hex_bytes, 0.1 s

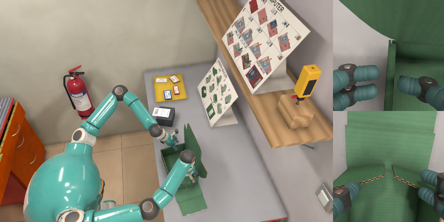R 42 1316 701, -2 100 0, -91 -2 -42, 70, tips 0 -42 145, 12 45 146, -12 44 146. L -1 1327 950, 50 85 18, 31 2 -95, 19, tips 0 17 129, 12 -18 131, -12 -19 130. Base. Camera 1404, -4 73 68, 100 5 0

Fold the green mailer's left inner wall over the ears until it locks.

80080080080080080067F8008008008008008008008008007EC8937308197097EA91080081683F8007D38338007DF827800800800
